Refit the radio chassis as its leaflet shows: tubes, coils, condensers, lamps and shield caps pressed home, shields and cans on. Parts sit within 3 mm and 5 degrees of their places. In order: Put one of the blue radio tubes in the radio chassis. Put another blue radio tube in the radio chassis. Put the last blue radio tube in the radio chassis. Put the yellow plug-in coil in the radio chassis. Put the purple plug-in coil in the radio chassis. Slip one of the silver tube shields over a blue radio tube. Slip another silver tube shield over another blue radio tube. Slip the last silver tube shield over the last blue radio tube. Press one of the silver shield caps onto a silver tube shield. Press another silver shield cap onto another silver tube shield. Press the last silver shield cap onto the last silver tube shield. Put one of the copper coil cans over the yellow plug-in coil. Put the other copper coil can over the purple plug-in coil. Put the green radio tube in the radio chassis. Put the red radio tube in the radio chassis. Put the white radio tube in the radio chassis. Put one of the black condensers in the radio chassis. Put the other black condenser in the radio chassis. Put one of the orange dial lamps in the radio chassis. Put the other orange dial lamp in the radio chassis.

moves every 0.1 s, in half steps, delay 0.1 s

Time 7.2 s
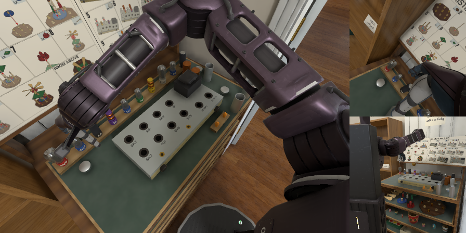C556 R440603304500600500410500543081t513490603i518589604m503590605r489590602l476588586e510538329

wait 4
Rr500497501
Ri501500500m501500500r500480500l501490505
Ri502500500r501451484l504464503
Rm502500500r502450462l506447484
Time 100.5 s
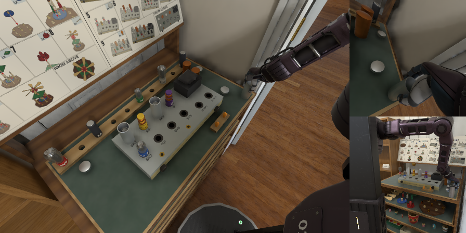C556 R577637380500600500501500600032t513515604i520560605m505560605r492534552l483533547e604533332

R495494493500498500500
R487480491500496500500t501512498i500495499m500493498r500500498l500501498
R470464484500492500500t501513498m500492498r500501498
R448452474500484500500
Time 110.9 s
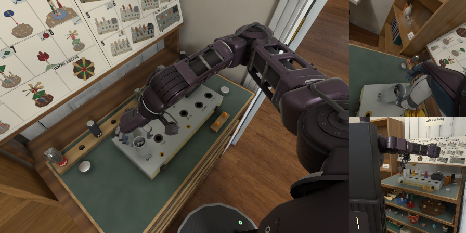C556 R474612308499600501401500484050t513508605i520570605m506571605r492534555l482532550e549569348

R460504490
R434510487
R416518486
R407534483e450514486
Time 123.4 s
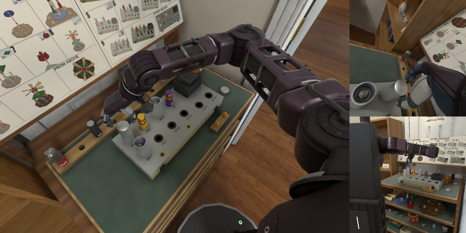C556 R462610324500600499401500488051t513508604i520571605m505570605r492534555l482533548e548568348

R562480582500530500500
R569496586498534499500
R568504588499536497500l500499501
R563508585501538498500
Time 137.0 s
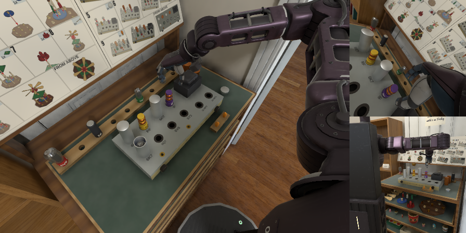C556 R502609365499600500404500529051t513508604i520571605m505571605r492534555l482533550e589550341

R580516562501478498500
R581520560500478500500
R582524559500476500500
R583530552500476500500
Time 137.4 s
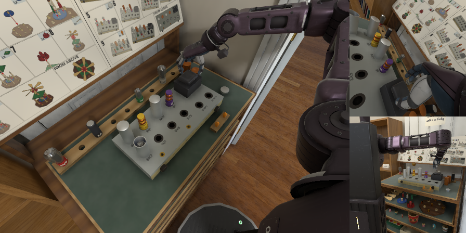C556 R519613379499600500401499515051t513508604i520571605m505571605r492534555l482533550e596550338

R581536544501476498500
R582548534499478497500
R582558520499478497500
R580568503500480500500
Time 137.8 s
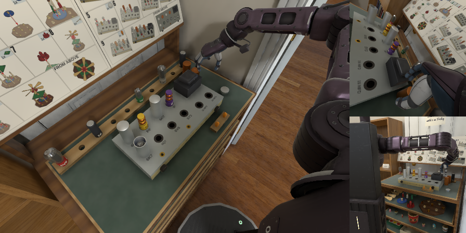C556 R537621388500600499400499499051t513508604i520571605m505571605r492534555l482533550e597554337

R575572489500482500500
R563570477499486497500
R550564471499488497500e478546511
R535548469499492497500e484550507
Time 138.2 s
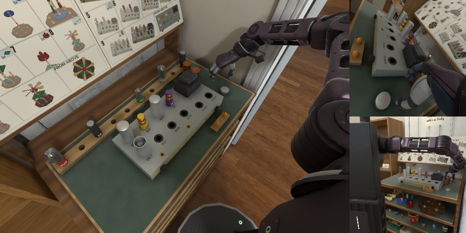C556 R552635388499600500401499487051t513508604i520571605m505571605r492534555l482533550e599559336

R524534472498496499500e482544508
R511518476e477532513
hold
hold
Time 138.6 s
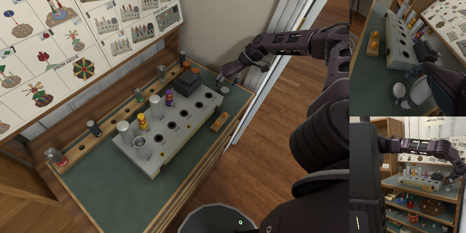C556 R556641386499600500401499484051t513508604i520571605m505571605r492534555l482533550e601563335

hold
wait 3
R498498487
hold
R496500486498500499500
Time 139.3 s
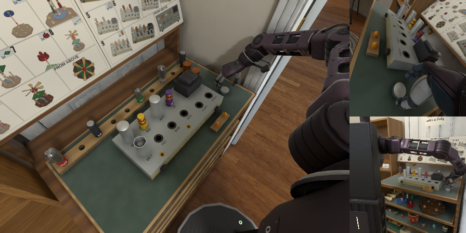C556 R556641386499600500401499484051t513508604i520571605m505571605r492534555l482533550e600563335

hold
hold
hold
R498514483
R498528483e465540517
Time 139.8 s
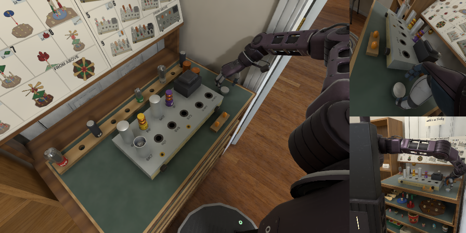C556 R556641386500600500401499483051t513508604i520571605m505571605r492534555l482533550e600563335

R497530485e466548516
R495522484e466540516
R496512482e469530515
hold
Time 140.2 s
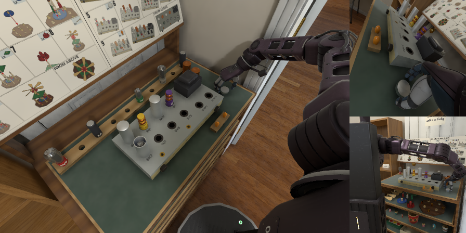C556 R556647386500600499401499483051t513508604i520571605m505571605r492534555l482533550e599568335

R499498481
hold
hold
R498498483t500506500i500494500m500495500
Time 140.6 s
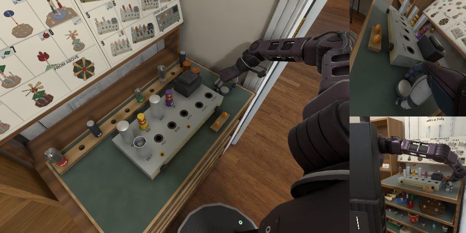C556 R556647386500600500401500483051t513508604i520571605m505571605r492534555l482533550e599568335

R498500483
Ri500495500m500495500e475528512
Rt500504500i500495500m500495500
Rt500504500i500495500m500496500
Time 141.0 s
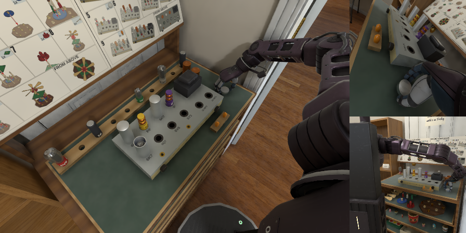C556 R556648386500600499401499483038t513514604i520564605m505565605r492534555l482533550e599569335

Rt500504500i500495500m500496500
Rt500504500i500496500m500496500
Rt500499500i499500500m500496500
Rt501511498i499495499m500496499l500500499
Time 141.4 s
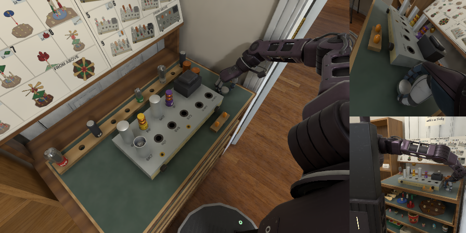C556 R556648386500600500401499483034t513515605i520561605m505561605r492534555l482533550e599569335

Rt502524494i499489498m500491497r500500497l500500498
Rt503533489i498485496m499487495
Rm499486495l500500498
Rt503532488i498483495m499484494r500500498l500500498
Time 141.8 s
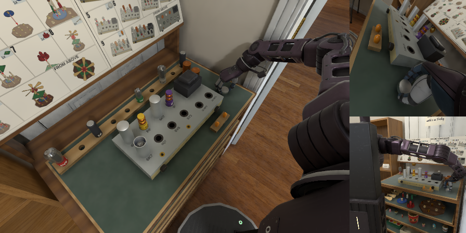C556 R556648386500600500401499483030t513518604i520560605m505561605r492534552l482533548e599569335

Rr499500498
R498500483t502531488r499500498l501500498
hold
R494492483498498499500r500501498l500501498
R486476483
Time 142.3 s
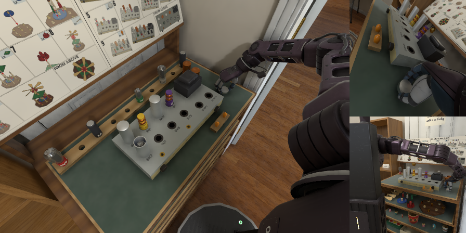C556 R556648386500600500401499483029t513518604i520560605m504561605r491534550l482533545e599569335

R470458479498496499500
R452440471498494499500r500501498l500501498
R434432462498488499500
R422432450498486499500
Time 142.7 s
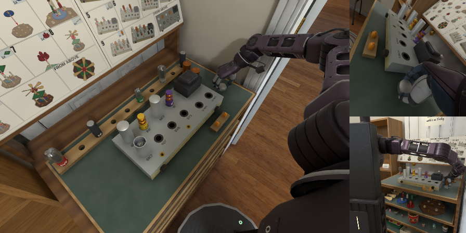C556 R549638384500600500402500479029t513518604i520560605m504561605r492535548l482535543e600564335

R415436439498482499500
R417446431498482499500
R416454424498480499500
R417460418499478502500
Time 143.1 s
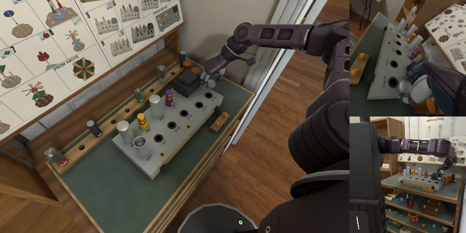C556 R533626373500600500405500468029t513518604i520560605m504561605r492536547l482535543e599561336

R417466414499476502500
R420472413498476499500
R422474409498476499500
R425476408498476499500
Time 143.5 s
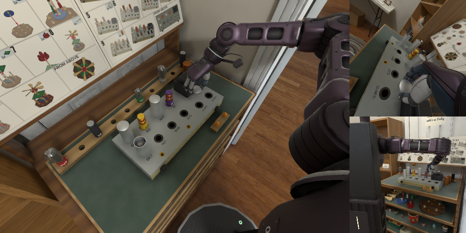C556 R516619356500600500412500452029t513518604i520560605m504561605r492536547l482535543e592559340

R427476405500478500500
R429476401500478500500
R430478400498478499500
R431482401498478499500
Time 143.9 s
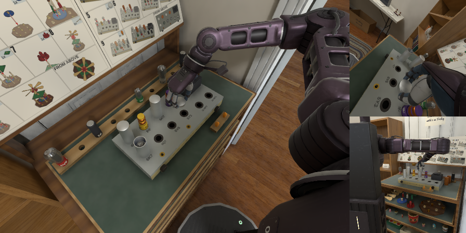C556 R502613338500600500421500439029t513518604i520560605m504561605r492536547l482535543e580559345

R429490401500480500500
R424498406500482500500
R425506413500484500500
R427508421500486500500e421498507
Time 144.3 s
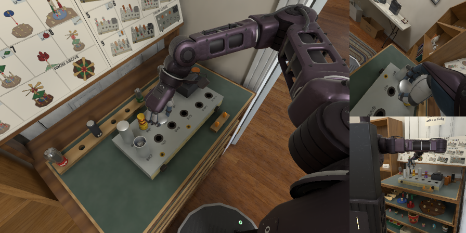C556 R487611319500600500430500429029t513518604i520560605m504561605r492536547l482535543e560559349

R438510439500490500500e440496501
R453508456500494500500e462496499
R473508474500496500500
R489504487
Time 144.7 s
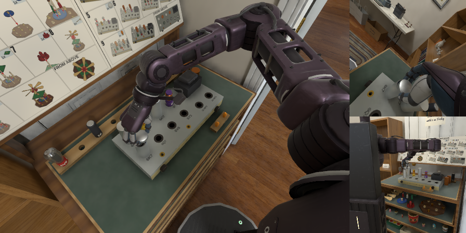C556 R475613309501600500435501424029t513518604i520560605m504561605r492536547l482535543e546558348

hold
hold
R501502494
hold
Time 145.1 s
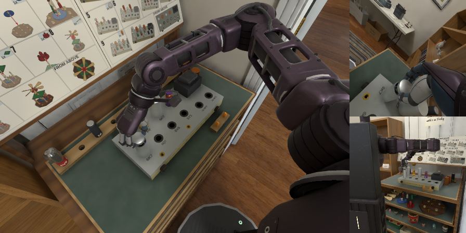C556 R474613308500600500435500424029t513518604i520560605m504561605r492536547l482535543e546558348

R501502494500500500500
R502502492
hold
hold
hold
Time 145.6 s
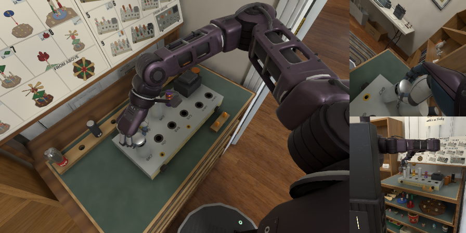C556 R475613308500600500435500424029t513518604i520560605m504561605r492536547l482535543e546558348

hold
Rt501531489i498482495m501483494r500501500
hold
hold
hold
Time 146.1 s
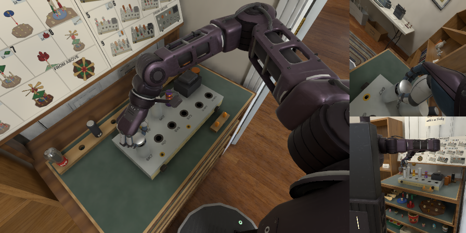C556 R475613308500600500435500424029t509518604i521558605m506561605r492536547l482535543e546558348

R501506494t506532488i497484495
R504510493
R504510493
R501508494
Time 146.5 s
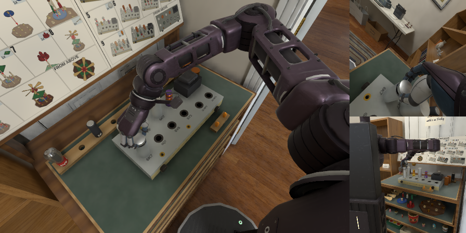C556 R475614308500600500435500424029t510518604i521558605m506561605r492536547l482535543e546558348

R501510494t507533488
R501516494
R501520494
R501522494
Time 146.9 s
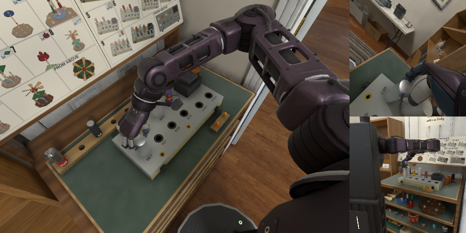C556 R475616308499600500435499424029t511517605i521558605m506560605r492536547l482535543e546559348

R501528494
R500530496
R500528496
R500528496
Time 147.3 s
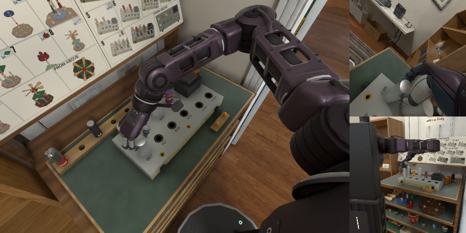C556 R475617308498600500435499424029t511517604i521557605m506560604r492536547l482535543e546559348

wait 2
R500514496
R500504496
R500502496
hold
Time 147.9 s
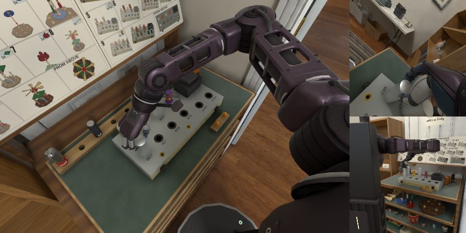C556 R475617308499600500435500424029t512517605i521558605m506560605r492536547l482535543e546559348

Rt504533487m498485494
hold
hold
hold
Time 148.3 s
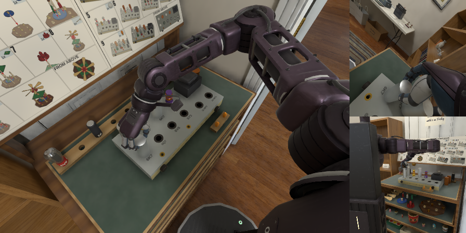C556 R475616308500600500435500424029t511517604i520558605m505560604r492536547l482535543e546559348

hold
hold
hold
hold
hold
hold
hold
Rt503533488
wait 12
Rt501525492i498488496m500488496
Rt500509498i499496499m500496499
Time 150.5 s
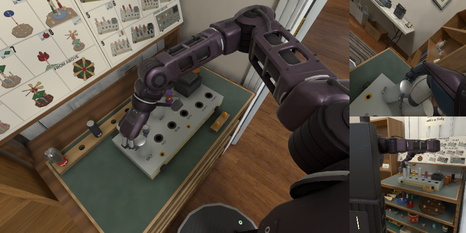C556 R475616308500600500435500424029t511517604i520558605m504560604r492536547l482535543e546559348

R500506496t500499500i500501500m500501500
Rt501497500i500503500m500503500
Rt501496500i500505500m500505500
Rt502489499i500513500m500513500r500498502l500499503
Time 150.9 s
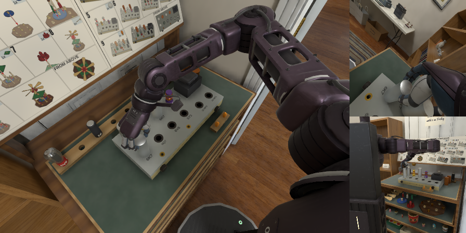C556 R475617308500600500435500424035t511514604i520560605m504563605r492536547l482535543e546560348

Rt501492500i500510500m501510500r500499503
Rt501496500i500506500m501503500r500498506l501498505
Rt501501500i500501500l500500503
Rr500500503l500500502
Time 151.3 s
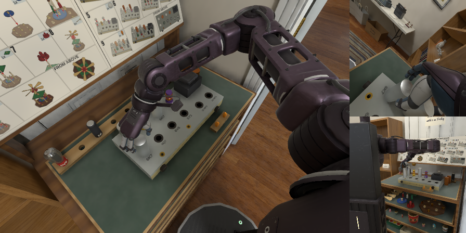C556 R475617308500600500435500424052t512506604i520571605m505572605r492534552l482533547e546560348

R498500495t500501500r500500502l500500501
R501482498500502500500r500500502l500500501
R505462507500506500500
R516456536501512498500l500500501
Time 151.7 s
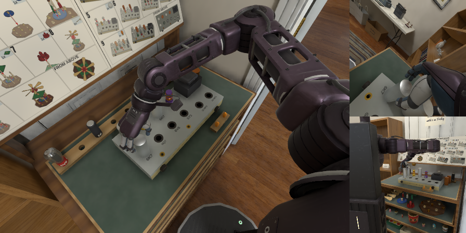C556 R475614309500600500435500424051t513508604i520571605m505570605r492534555l482534549e548559349

R527460567501520498500l501499501
R535474590500528500500l501499501
R541486600500532500500
R542496603501536498500
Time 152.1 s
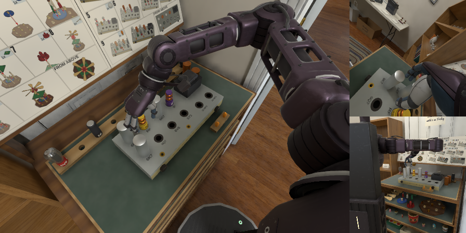C556 R481607324499600500424499436050t512508604i520571605m505570605r492534555l482533550e562558349

R540502602501538498500
R539508599501540498500
R538510594501540498500
R537510591501542498500
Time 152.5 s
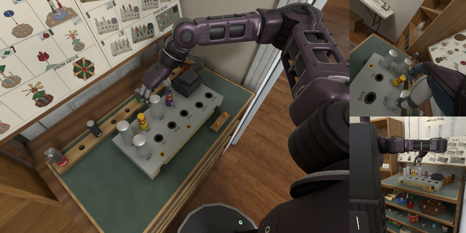C556 R489607346499600499409499459050t512508604i520571605m505570605r492534555l482533550e575558347

R536514588501540498500
R536514588501540498500
R535516586501540498500
R535518586501540498500
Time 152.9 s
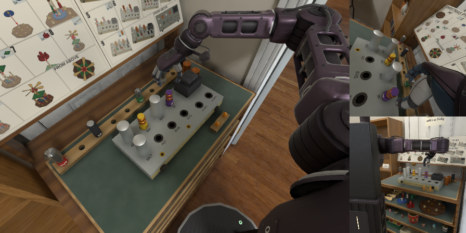C556 R497610365500600499401500486050t512508604i520571605m505570605r492534555l482533550e581558345

R534522587501540498500
R535526590501540498500
R538528594501540498500e478512506
R538534594500538500500
